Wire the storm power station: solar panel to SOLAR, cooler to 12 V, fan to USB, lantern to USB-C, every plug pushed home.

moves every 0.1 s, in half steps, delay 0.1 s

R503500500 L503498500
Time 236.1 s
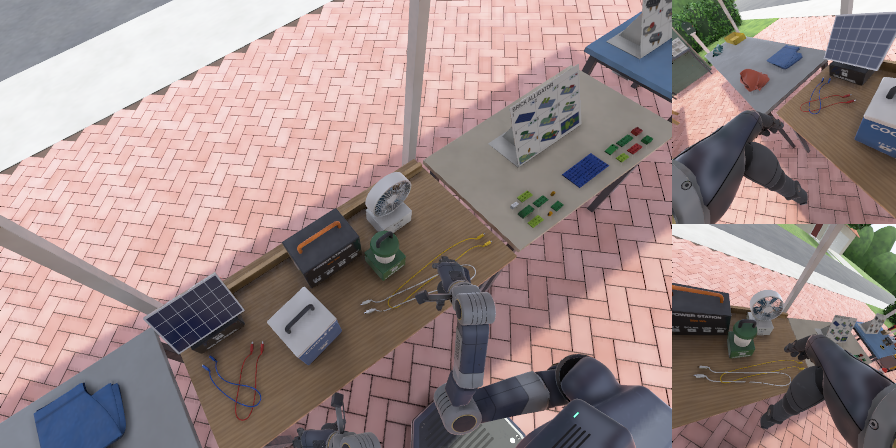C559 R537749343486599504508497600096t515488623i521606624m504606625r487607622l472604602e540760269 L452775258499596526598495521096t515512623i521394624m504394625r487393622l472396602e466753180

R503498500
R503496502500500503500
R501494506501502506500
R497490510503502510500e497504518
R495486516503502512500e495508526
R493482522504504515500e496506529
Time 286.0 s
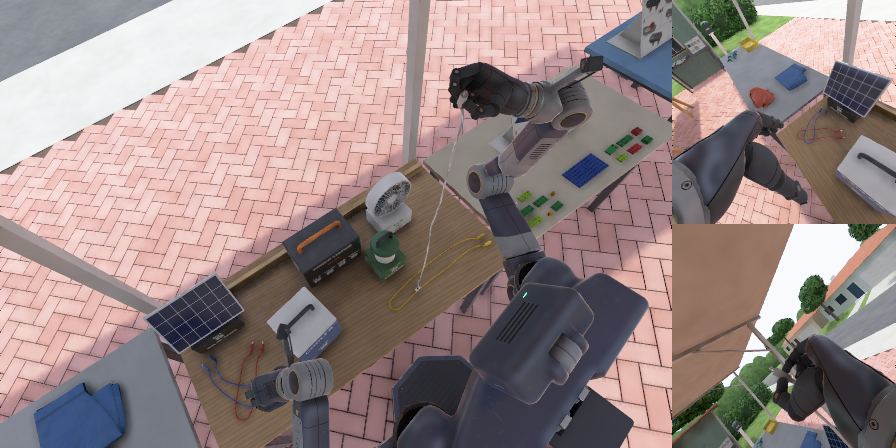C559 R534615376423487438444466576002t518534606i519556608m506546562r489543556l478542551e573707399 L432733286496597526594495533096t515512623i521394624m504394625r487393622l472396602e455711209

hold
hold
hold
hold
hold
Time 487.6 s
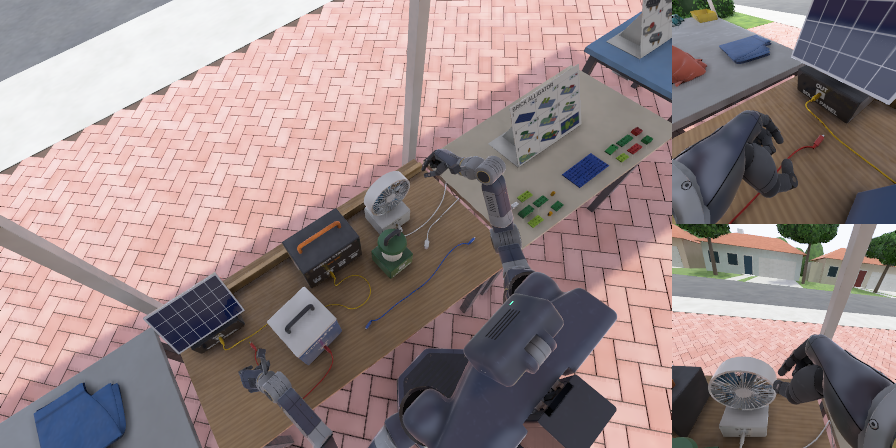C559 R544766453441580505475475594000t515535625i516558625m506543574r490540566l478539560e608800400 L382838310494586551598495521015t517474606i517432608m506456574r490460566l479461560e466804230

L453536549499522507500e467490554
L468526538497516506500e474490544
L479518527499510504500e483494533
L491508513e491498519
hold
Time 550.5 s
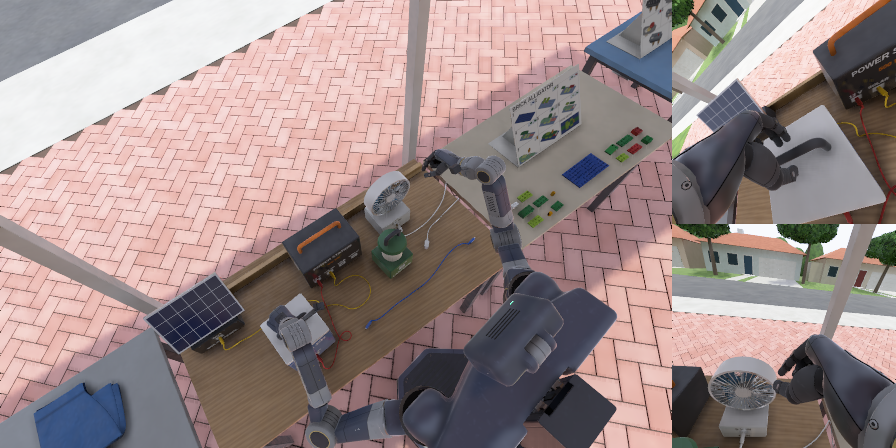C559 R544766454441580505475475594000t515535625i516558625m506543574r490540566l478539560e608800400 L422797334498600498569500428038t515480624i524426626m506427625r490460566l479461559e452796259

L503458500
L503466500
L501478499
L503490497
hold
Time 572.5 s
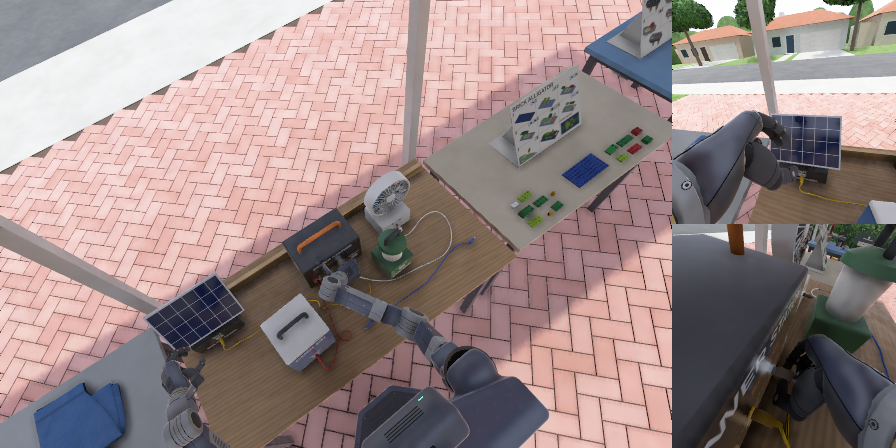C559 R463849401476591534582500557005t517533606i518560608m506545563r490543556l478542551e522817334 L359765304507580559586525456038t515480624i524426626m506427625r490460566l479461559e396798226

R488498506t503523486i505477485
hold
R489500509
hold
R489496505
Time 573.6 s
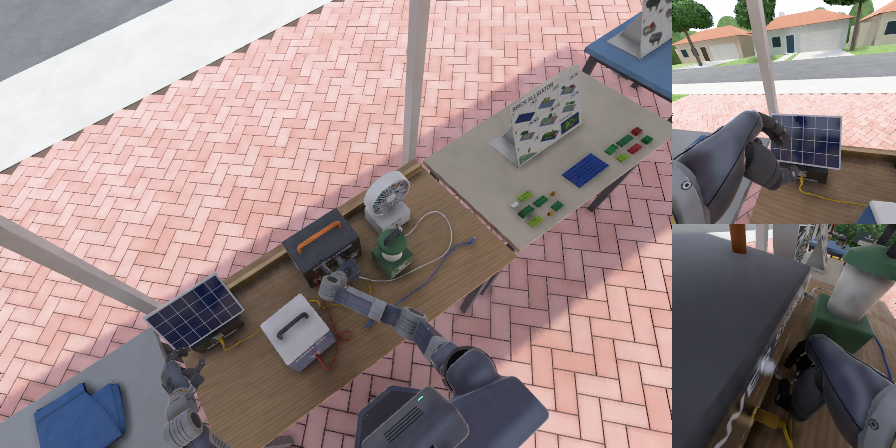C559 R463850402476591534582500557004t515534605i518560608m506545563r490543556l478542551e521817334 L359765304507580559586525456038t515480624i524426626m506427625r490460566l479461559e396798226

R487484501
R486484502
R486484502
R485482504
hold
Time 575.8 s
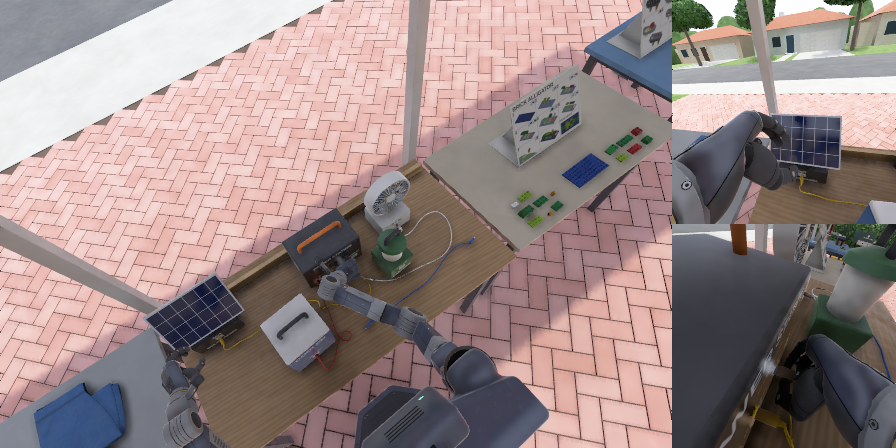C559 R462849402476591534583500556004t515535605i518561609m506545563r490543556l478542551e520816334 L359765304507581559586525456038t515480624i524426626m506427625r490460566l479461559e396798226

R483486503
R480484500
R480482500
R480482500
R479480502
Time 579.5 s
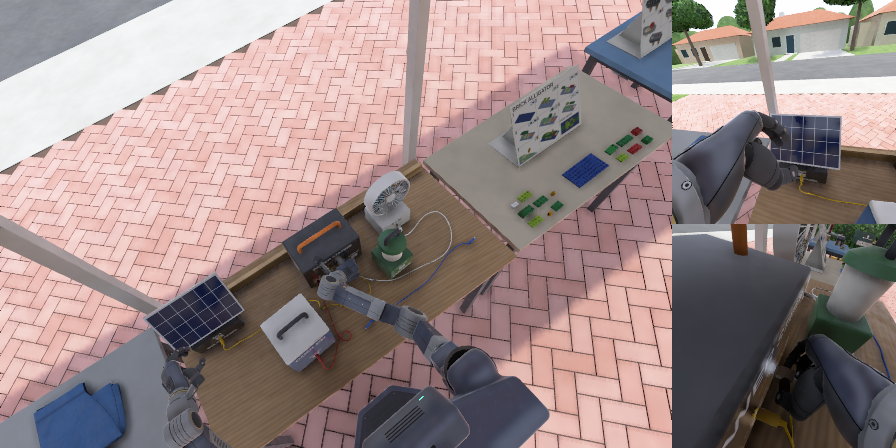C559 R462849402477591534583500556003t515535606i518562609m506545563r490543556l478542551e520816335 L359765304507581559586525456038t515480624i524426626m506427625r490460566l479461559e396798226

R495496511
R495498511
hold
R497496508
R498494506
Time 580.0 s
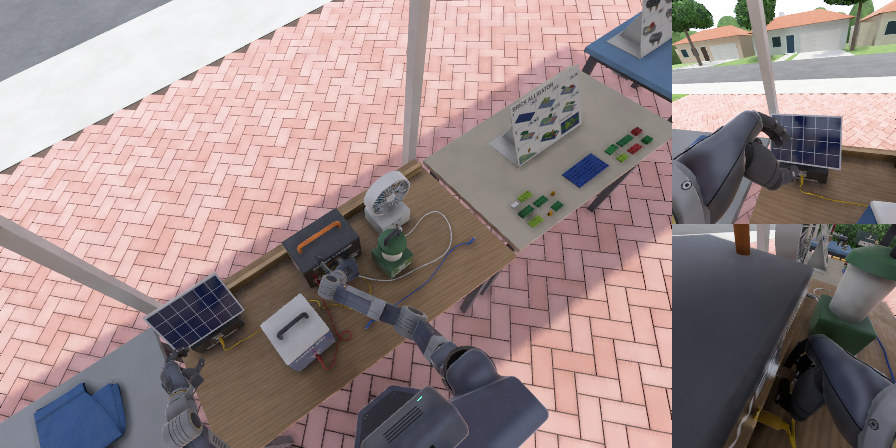C559 R462850403476591534582500557004t515534606i518561608m506545563r490543556l478542551e521816335 L359765304507580559586525456038t515480624i524426626m506427625r490460566l479461559e396798226

R497492508
R495492506
hold
R494494505
R495496506
hold
hold
R497494508
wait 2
R500494503
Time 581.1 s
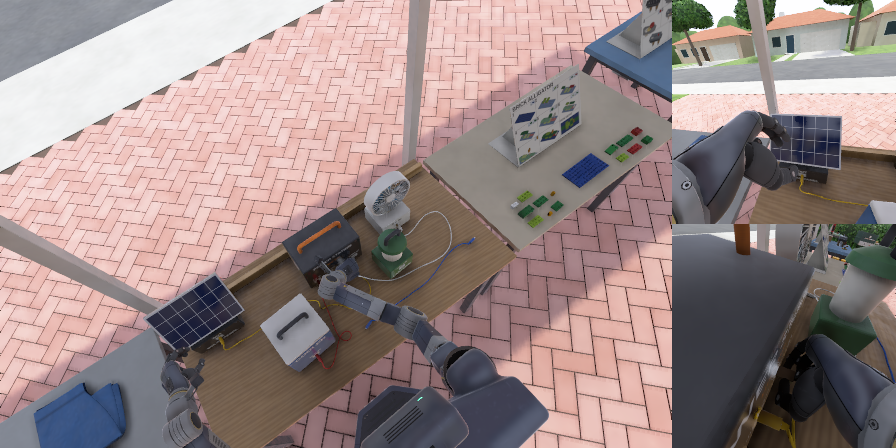C559 R462850403476591534582500557004t515534606i518560608m506545563r490543556l478542551e521816335 L359765304507580559586525456038t515480624i524426626m506427625r490460566l479461559e396798226

R504496498
R506496495
R507496490
R507496490
hold
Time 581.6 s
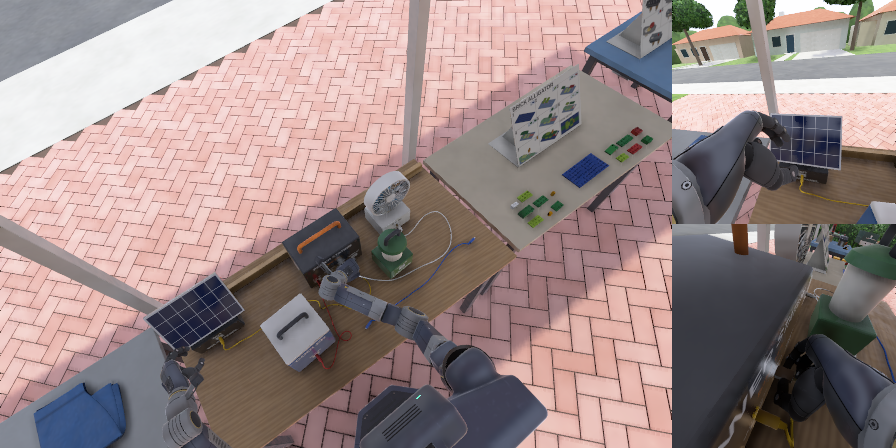C559 R462850402475590535582500558004t517534606i518560608m506545563r490543556l478542551e522817335 L359766304507581559586524456038t515480624i524426626m506427625r490460566l479461559e396798226

hold
R504496498
R500498503
R498496506
R496496509t502520486i504479486m500500499
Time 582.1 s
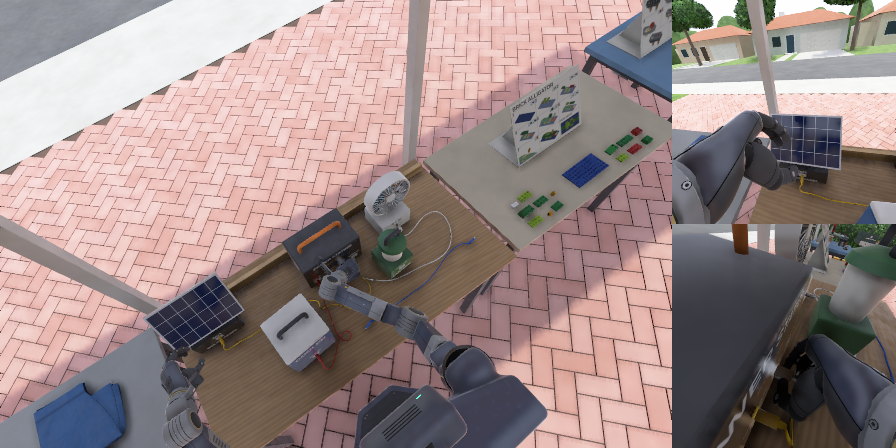C559 R462850402476591534582500558004t517534606i518560608m506545563r490543556l478542551e522817335 L359765304507580559586525456038t515480624i524426626m506427625r490460566l479461559e396798226

Rt503521486
Ri505478485
R499496504
R502496501t505521486
hold
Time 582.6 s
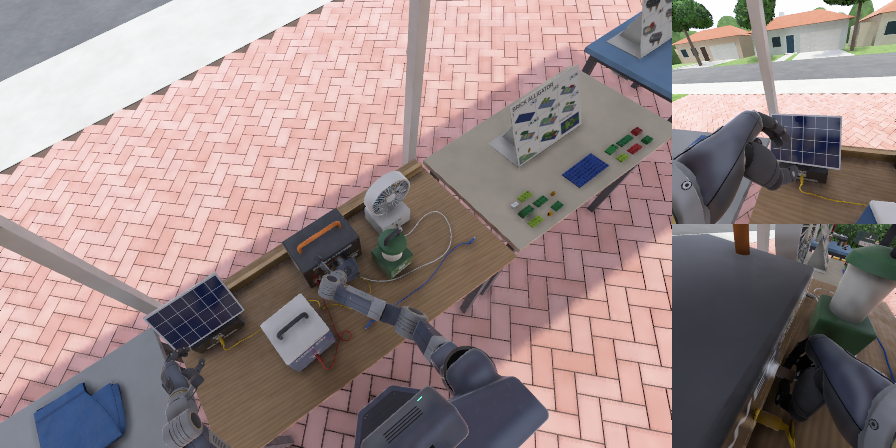C559 R462850403476591534582500557004t515534606i518560608m506545562r490543556l478542551e521816335 L359765304507580559586525456038t515480624i524426626m506427625r490460566l479461559e396798226

hold
hold
Rt502512494i502487494
Rt499500500i500499500
Rt500498500i500501500
Rt501497501i500502500
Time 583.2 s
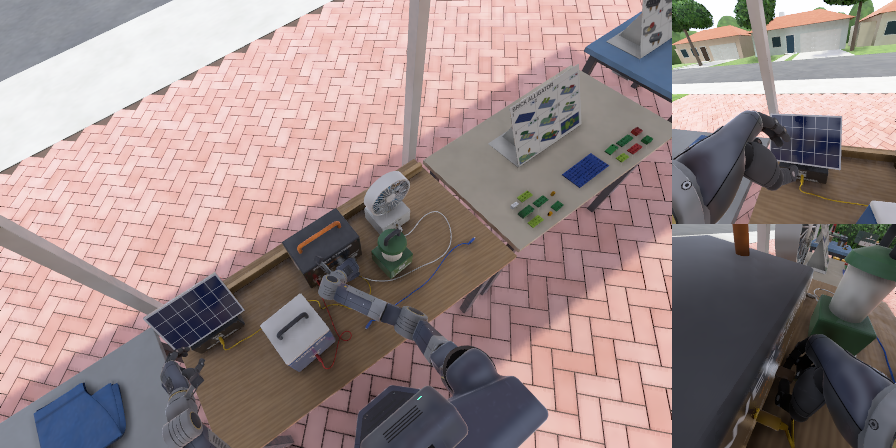C559 R462849403476591535582500557005t515533606i518562609m506545562r490543556l478542551e521816335 L359765304507580559586525456038t515480624i524426626m506427625r490460566l479461559e396798226

Rt501496500i500503499
Rt500493500i499506499m500499503r500499502l500499501
Rt501494500i499506499m500498507r500497503l501497503
Rt501497500i499503500m500499508r500498506l500499504
Ri500501500m500499507r500499504l500499503
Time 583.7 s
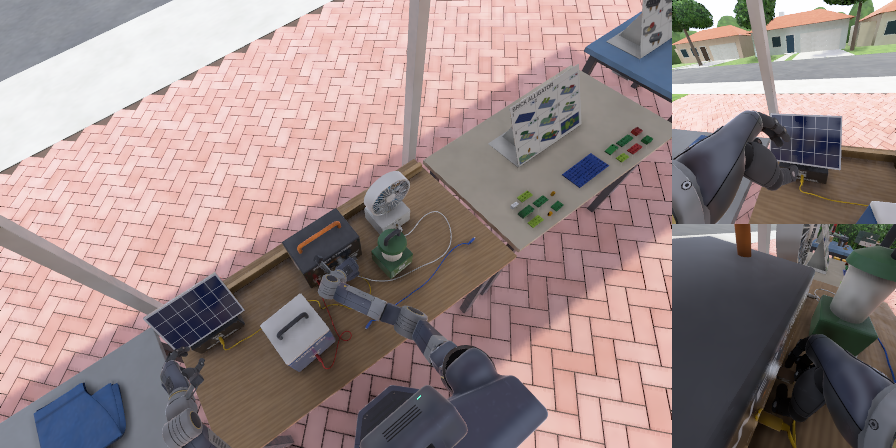C559 R462849403475591535582500558016t516525607i517568608m506544567r490541558l478540553e521816335 L359765304507580559586525456038t515480624i524426626m506427625r490460566l479461559e396798226

Rt501501500m500500505l500501504
Rr500500502l501499504
Rm500500503r500500502l501499504
R505494496r500500502
R508484493r500500502
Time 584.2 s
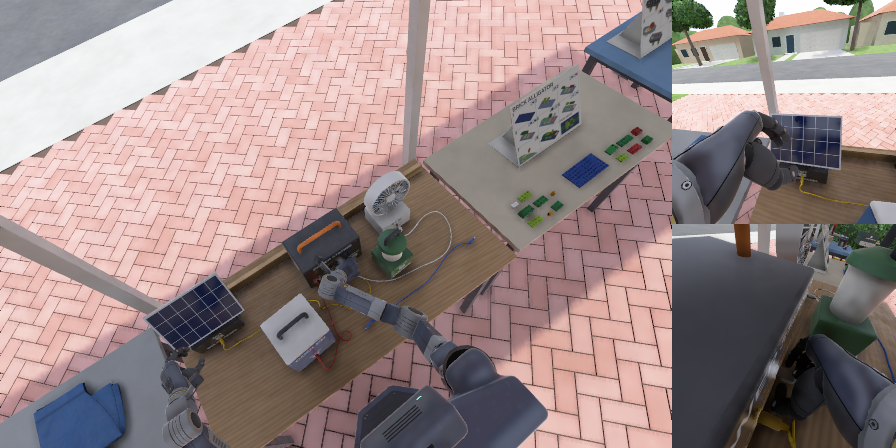C559 R462849403476591535582500558015t517526607i517569608m506543574r490540563l479539559e521816335 L359765304507580559586525456038t515480624i524426626m506427625r490460566l479461559e396798226

R513472485r500500502
R519462474r500500502
R520460473
R518468479
R512480487
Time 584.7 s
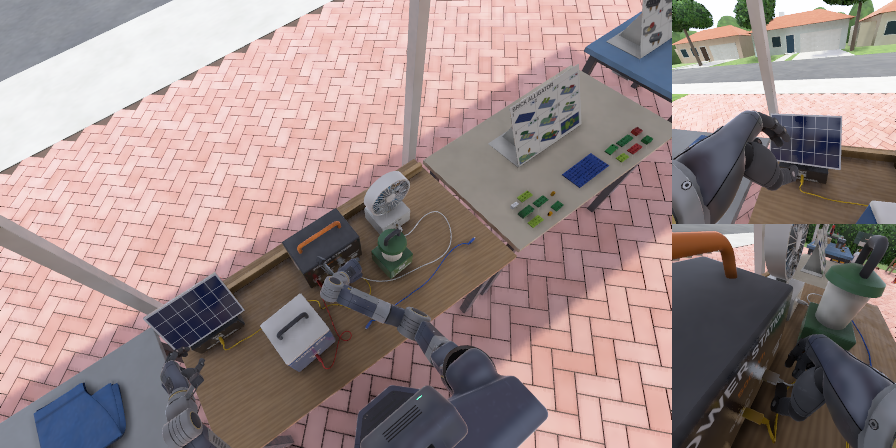C559 R465841398475590535582500558015t517526607i517569608m506543575r490540566l479539559e524818334 L359765304507580559586525456038t515480624i524426626m506427625r490460566l479461559e396798226

hold
hold
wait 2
Lt500501500i500499500
Lt500508501i499491501m500508496
Lt500519501i496479501m499522480
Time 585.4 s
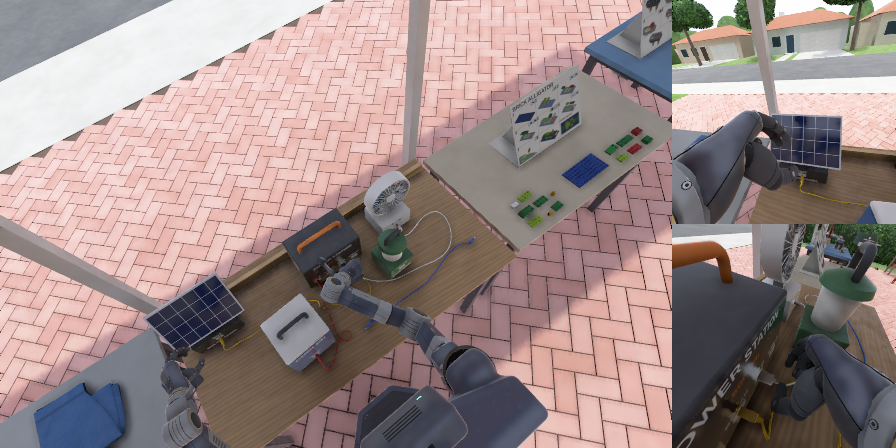C559 R466839397476591535582500558015t517526607i517569608m506543575r490540566l479539559e525818334 L359765304507580559586525456039t515480624i524426626m506427625r490460566l479461559e396798226

Lt500527499i494475499m500528461
Lt500524498i494478497m501519456
Lt500515498i495488497m501507472
Lm500502491
Lm500500497
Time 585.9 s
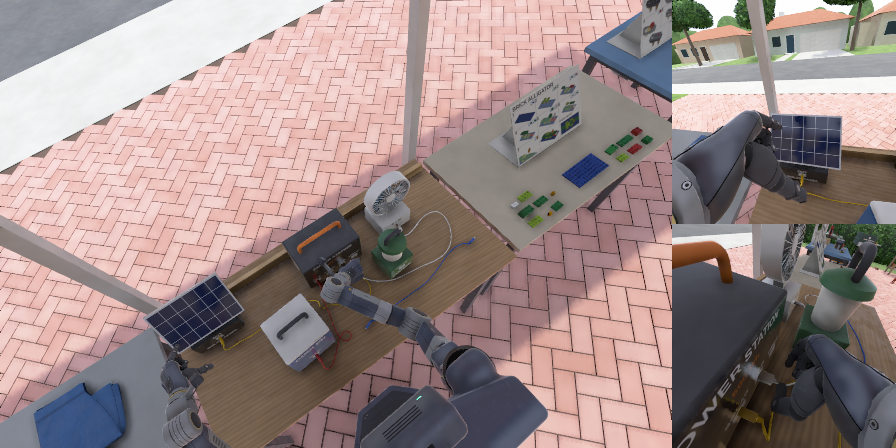C559 R466839397476591535582500558015t517526607i517569608m506543575r490540566l479539559e525818334 L359765304507580559586525456070t515511623i516395624m506456577r490460566l479461559e396798226

Li500499500
hold
Lm500500499
R505498496499496502500t500499500 L513502502t500488501i500508501
R508496493498492503500 L532508506t500484501i499512501
R511494491496486505500 L558516513497502500500t500486501i499512501
R515494486494478505500e536516499 L579522518497504500500t500488500i500507499
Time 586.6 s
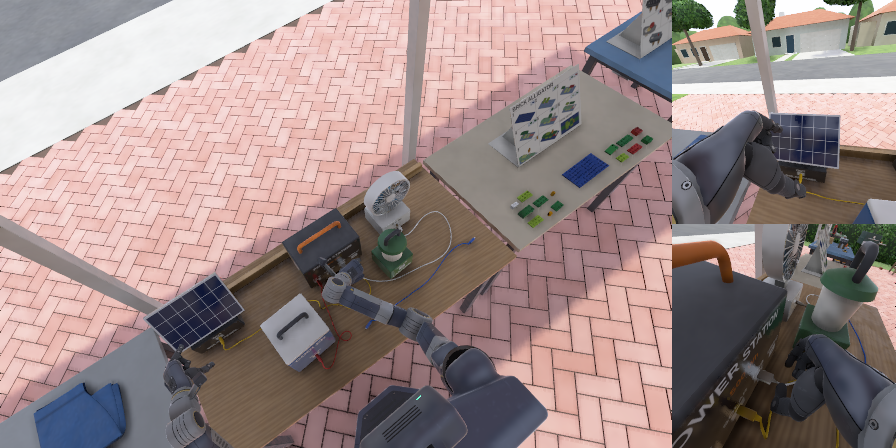C559 R466839396474591533580501560015t517526607i517569608m506543575r490540566l479539559e526819334 L362766304507580559586525456057t515502624i515403626m506456574r490460566l479461559e397800226

R519492481491472509500 L591526522497504500500t500487500i500509499
R520490480491468509500 L596528525496504499500t500487500i500510500
R521488481491468509500 L598528525496504499500t500489500i500512500e513518517
R520490480489468509500 L598530525496504499500t500491500i500512500e513516517
R520490480489468509500 L595530522496506499500t500492500i500512500
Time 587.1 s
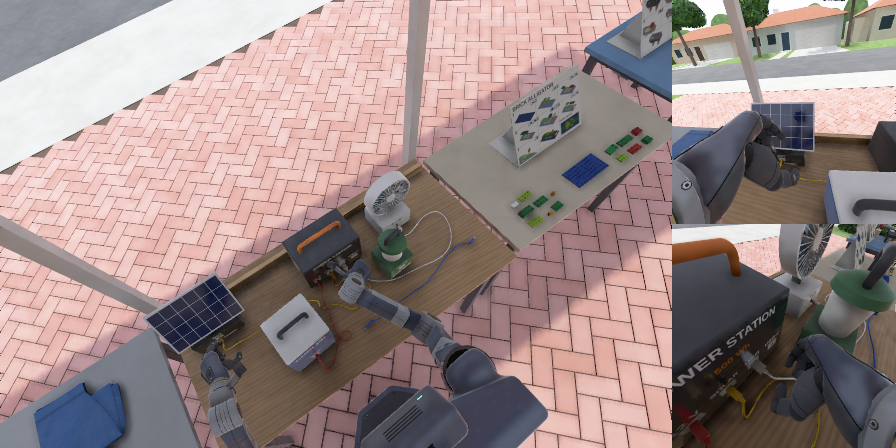C559 R470837391461590518562511578016t517525607i517569608m506543575r490540566l479539559e537825331 L385774310509582556585523452030t515483625i515419626m506456574r490460566l479461559e401806230

R520490480491468509500 L596530521497506500500t500499499i500505499
R521488478491468509500 L596532521497506500500t501484496i502518496m500500498r500500498l500500499
R522488477489468509500 L596534518497506498500t500499500i500503500m500499500r500500501l500500501
R522488477489466509500 L595536515497506498500t501485497i502515497m500500499r500500499l500500499e516514529
R521488478491466509500 L595538512497508498500t500504502i499495502m500500501r500500501l500500501e517516525
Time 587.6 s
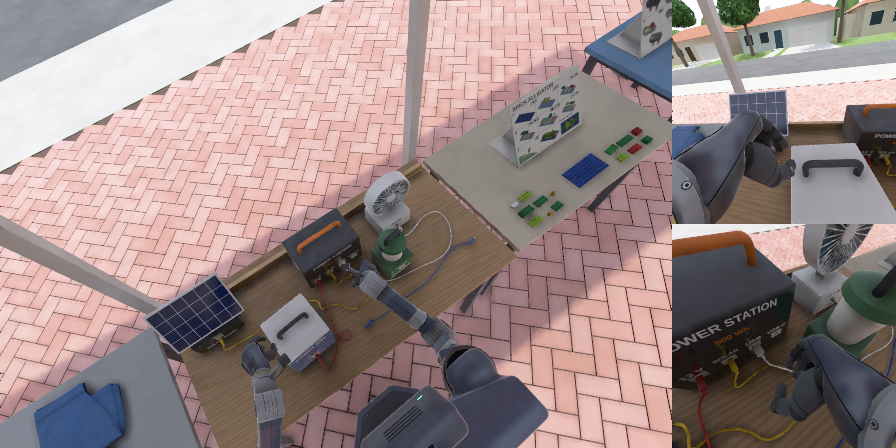C559 R475834384451587495534524591016t517525607i517569608m506543575r490540566l479539559e545829327 L411783316512584553582522448007t515469623i516437624m506456573r490460565l479461559e406811237

R524488478490468507500 L593540511498510496500t501493498i501508498m500500499r500500499l500500499e524520525
R523488475489468509500 L593540511499508494500t499507502i498492502m500500501r500500501l500500501e527522527
R523488475489468509500 L595540510499508494500i499495501e527520527
R523488475490468507500 L593542508498510496500
R525486476490468507500 L593542508498510496500l501500500
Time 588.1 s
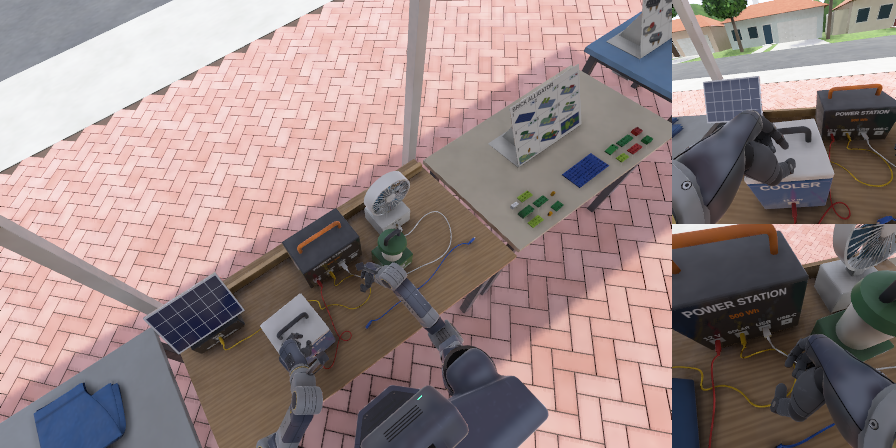C559 R481831377449581471502534594016t517525607i517569608m506543575r490540566l479539559e550830325 L437794319519584551579518441010t515471624i515435625m506456574r490460566l478461560e412817244

R523486475490468507500 L592542510498508496500t500501500
R521488478490472507500 L587548514496506495500e532516524
R519492481491476506500 L580558519494506495500e533516516
R513494485494482505500 L570566526492504497500e533520512
R508496489496490502500 L558576530492500497500e532520506
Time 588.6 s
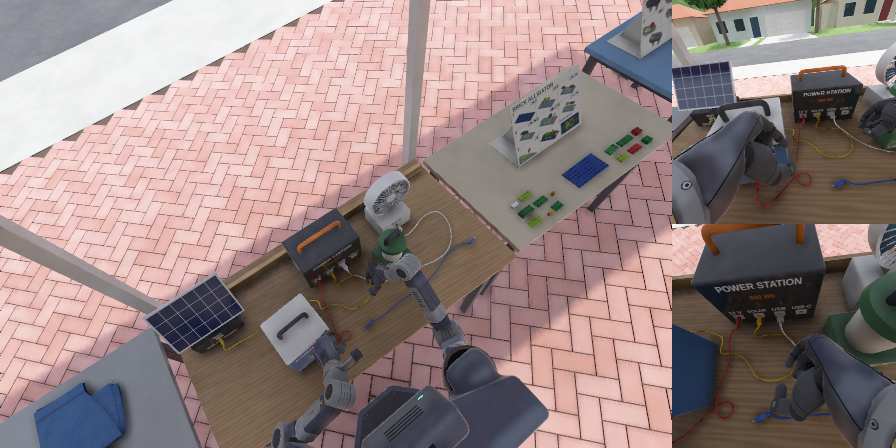C559 R487827371455575451475542587016t517525607i517569608m506543575r490540566l479539559e553829326 L462808323525585547575513436013t515473624i515433625m506456574r490460566l479461560e421822251

R503496492497494500500 L547582534491496496500e528518503
L537584537488496496500e526514504
L533582536487496498500e525510511
L530574534490496497500e521506513
L523560527492496497500
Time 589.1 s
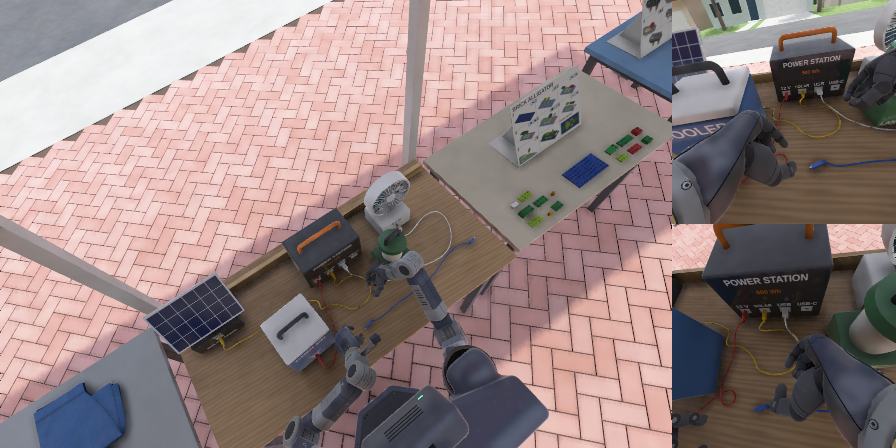C559 R488827369457573447469543585016t517525607i517569608m506543575r490540566l479539559e554829326 L474830333527589538577504437013t515473624i515433625m506456574r490460566l479461560e429826253

L515542516494496498500
L509524509
L503508502
hold
hold
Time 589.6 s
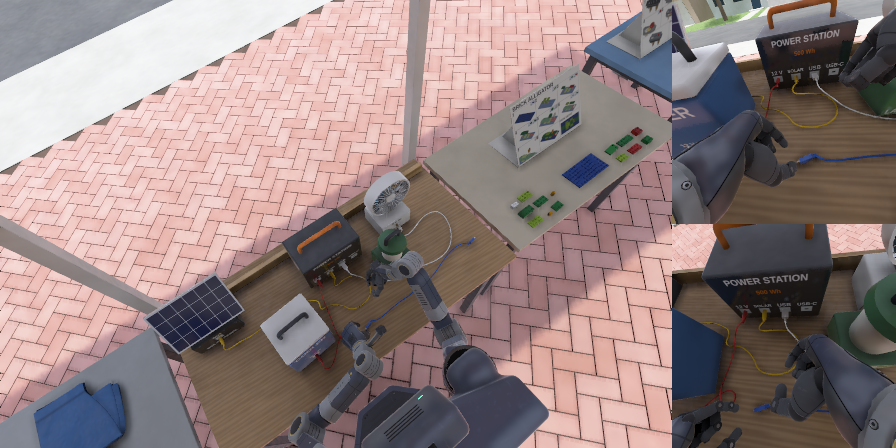C559 R488827369457573447469543585016t517525607i517569608m506543575r490540566l479539559e554829326 L478841338527590534579500438013t515473624i515433625m506456574r490460566l479461560e433827255

hold
hold
L498498499
R498498496
L498498499
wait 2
L508516506500498500500
L514532515
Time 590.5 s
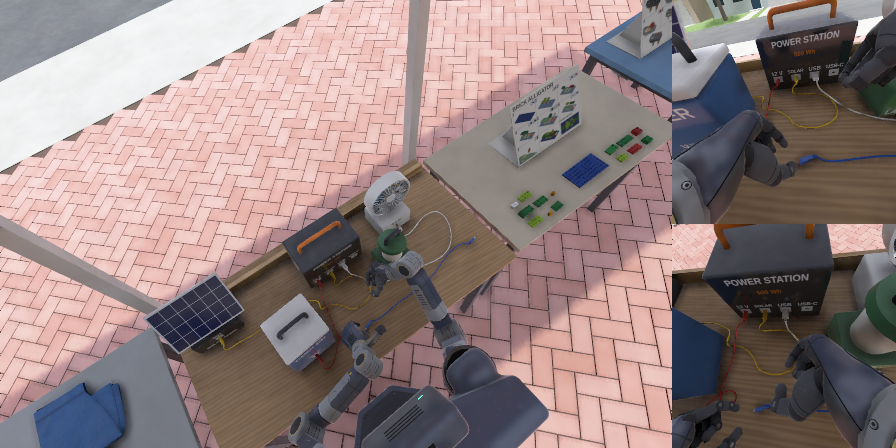C559 R488827369457573447469543585016t517525607i517569608m506543575r490540566l479539559e554829326 L478841338527590535579500438013t515473624i515433625m506456574r490460566l479461560e433827255

L514540518500498500500
L514540515500498500500e507500508
L510534510500498500500
L505528504
L503524500
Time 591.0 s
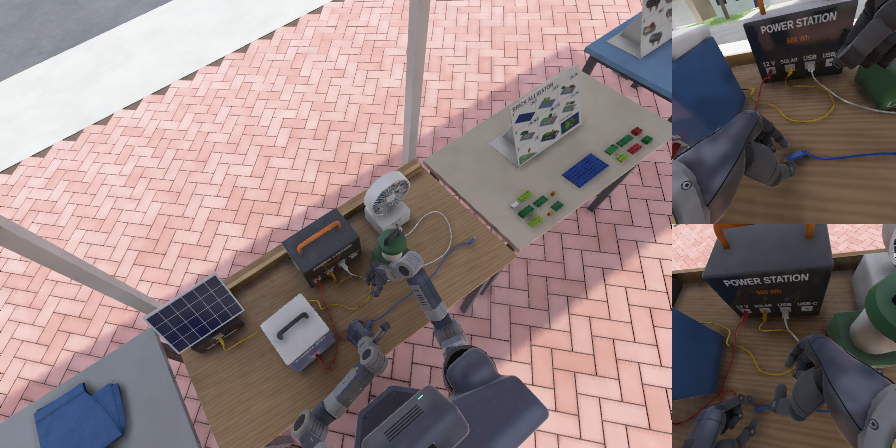C559 R488827369457573447469543585016t517525607i517569608m506543575r490540566l479539559e554829326 L482851342526590535580500440013t515473624i515433625m506456574r490460566l479461560e435827257

L501520498
L501512498
hold
hold
Lt500496500i500504500
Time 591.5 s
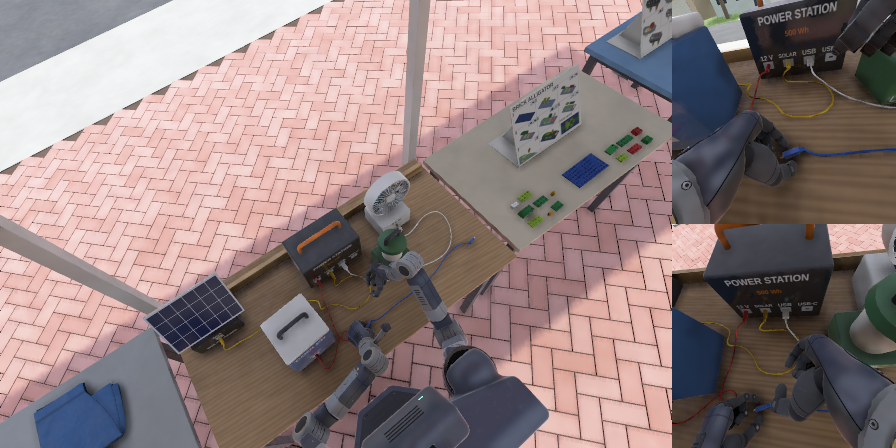C559 R488827369457573447469543585016t517525607i517569608m506543575r490540566l479539559e554829326 L482854343527590535580500440013t515473624i515433625m506456574r490460566l479461560e436829255

hold
Li500505500
Lt499495500i500506500
Lt499495500
Li501506500
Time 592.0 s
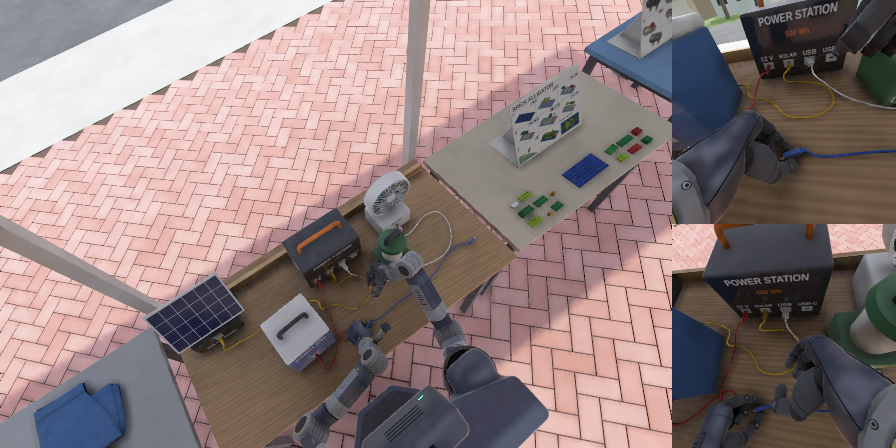C559 R488827369457573447469543585016t517525607i517569608m506543575r490540566l479539559e554829326 L482854343526590535580500440007t516469625i515438626m506456574r490460566l479461560e436829255

Lt499495500i501507500
Lt499495500i501508500
Lt499495500i501508499
Lt499494500i500505499
Lt499495499i501507498
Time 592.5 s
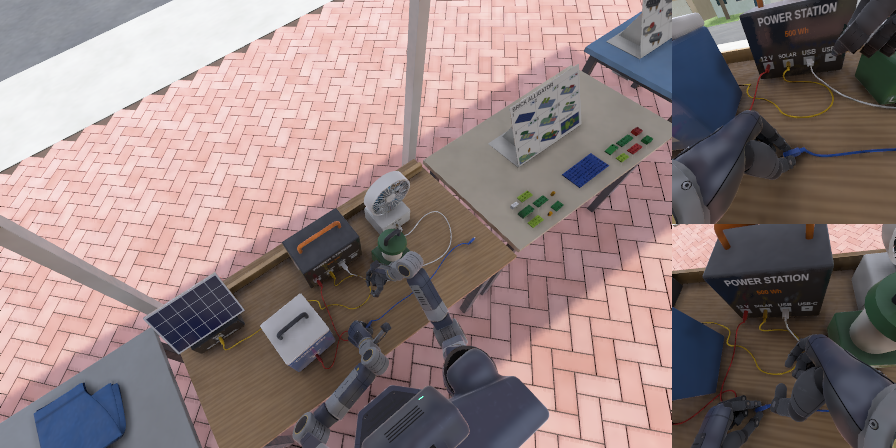C559 R488827369457573447469543585016t517525607i517569608m506543575r490540566l479539559e554829326 L482854343526590535580500440000t516465625i516444627m506456574r490460566l479461560e436829255

Lt500492496i502511496m500500497r500500497l500500497
Lt500492496
Lm500500497r500500497
Li501509497m500500497r500500497l501500498
hold
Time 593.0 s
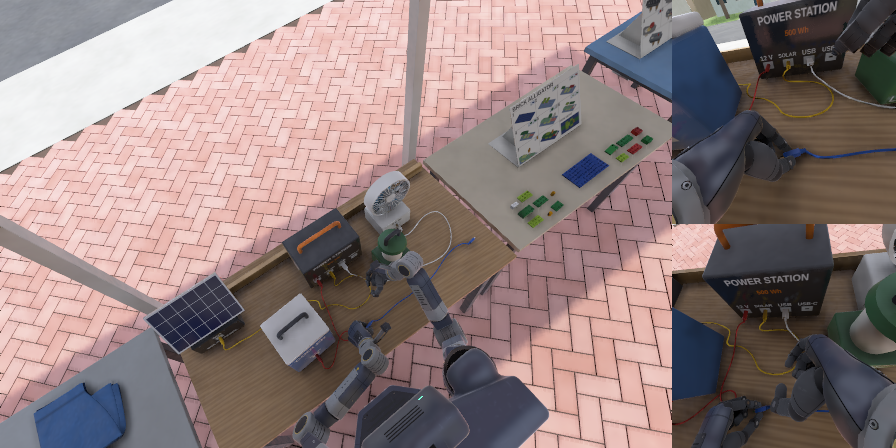C559 R488827369457573447469543585016t517525607i517569608m506543575r490540566l479539559e554829326 L482854343527590535580500440000t516465624i517446626m506456570r490460562l479461557e436829255

Lm500500497r500500497l501499498
Lt500489497i502511497m500500497l500500498
L498500499t501483495i503516494m500500497r500499498l500500498
L498492499t501479493i503520492m500500497r500499498l500500498
L498484499m500500497r500499498l500499498
L500476497t501485495i500515494r500499498
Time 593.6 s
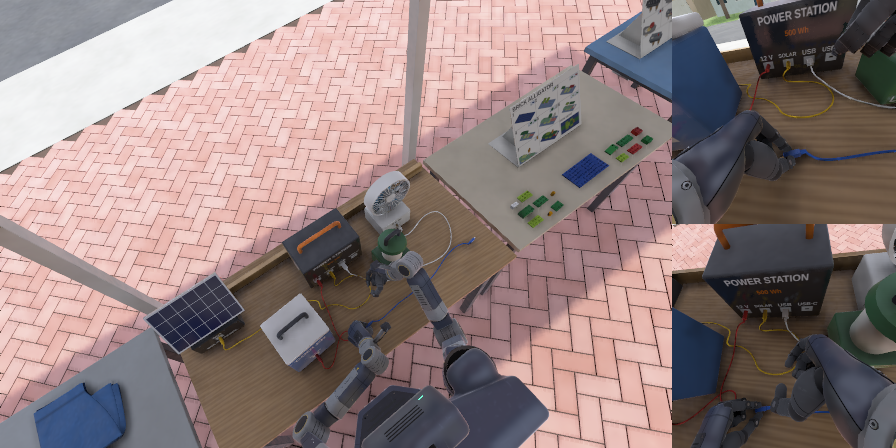C559 R488827369457573447469543585016t517525607i517569608m506543575r490540566l479539559e554829326 L482854343526590535580500440000t516464624i518446626m506456566r490459559l479460553e436828256

L501464496t503491497i498511496m500499498l500499499
L501456496r500499499l500499499e493484522
L501460498i502511496
L500468500r499499499
L498482499
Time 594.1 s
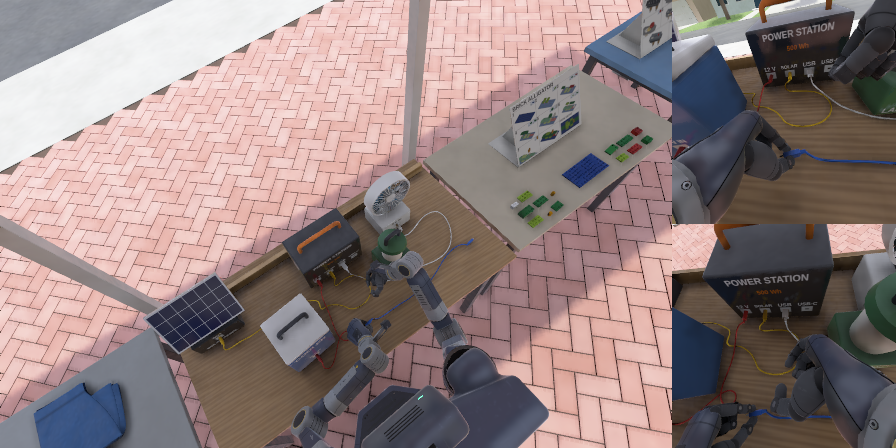C559 R488827369457573447469543585016t517525607i517569608m506543575r490540566l479539559e554829326 L482845343526590535580500440000t515465624i516446626m506455563r490458557l478459552e435826260

hold
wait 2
L500498497
hold
L501498498
L503498500504502505500
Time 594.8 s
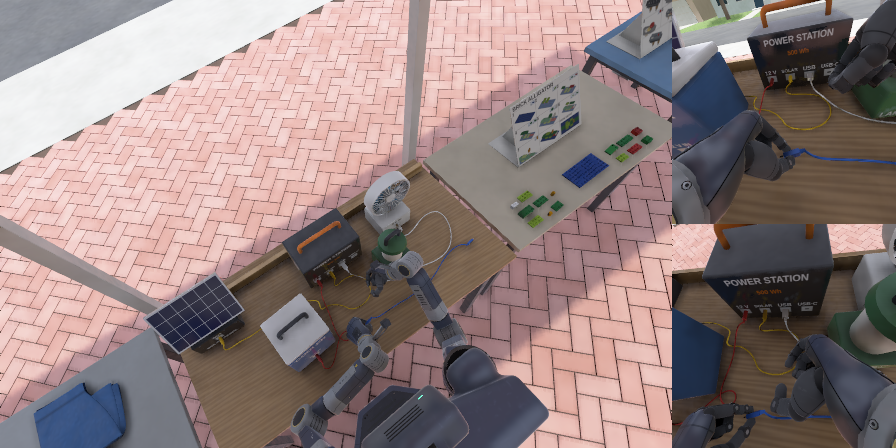C559 R488827369457573447469543585016t517525607i517569608m506543575r490540566l479539559e554829326 L482843343526590535580500440000t516465624i516446626m506455563r490458556l478459551e435825261

L503498502509506509500
L506498505511510513500
L509496509515514516500
L510494510517516520500
L510496510519518521500e487494498
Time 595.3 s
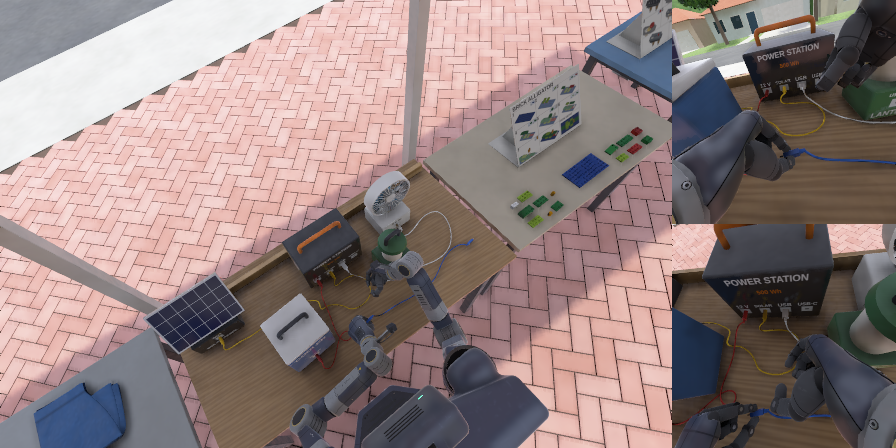C559 R488827369457573447469543585016t517525607i517569608m506543575r490540566l479539559e554829326 L483842345519589542574515434000t516465624i516446626m506455563r490458556l478459551e434825260

L509496511521518523500e484492498
L506494512521518523500
L505494511522518521500
L503492512522518521500
L502492511522518521500
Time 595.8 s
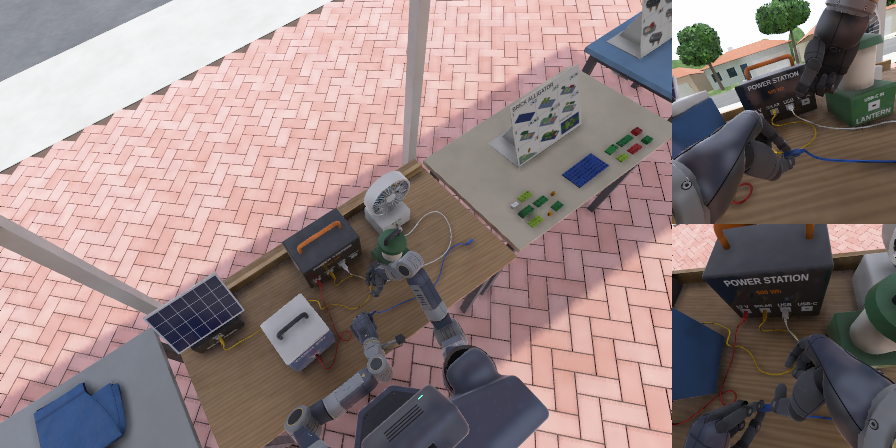C559 R488827369457573447469543585016t517525607i517569608m506543575r490540566l479539559e554829326 L485841349509583556556542428000t516465624i516446626m506455563r490458556l478459551e430823259

L501492513523518519500e475488497
L499490512524518518500e474484496
L495488514524518518500e473484493
L493488512524518518500e473484493
L491490513525518516500e472484494
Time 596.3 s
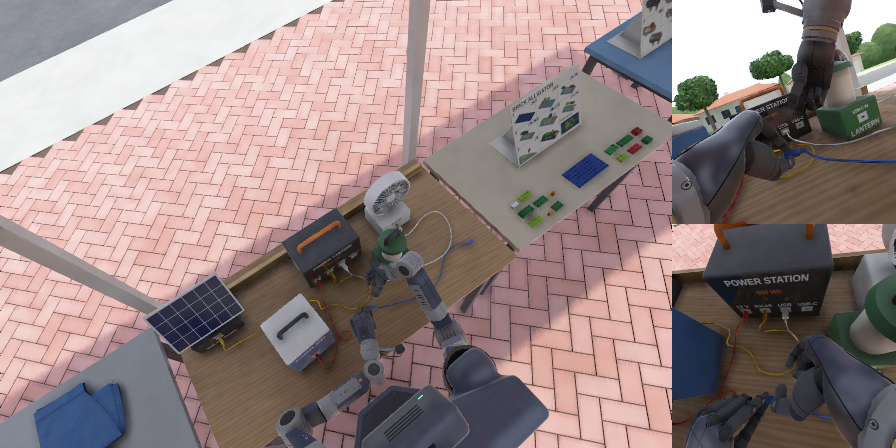C559 R488827369457573447469543585016t517525607i517569608m506543575r490540566l479539559e554829326 L484838354506570571534566433000t516465624i516446626m506455563r490458556l478459551e424820258

L488488513525518516500
L488486513525518516500
L488486513524518515500
L488488513522518514500
L490488510519516511500
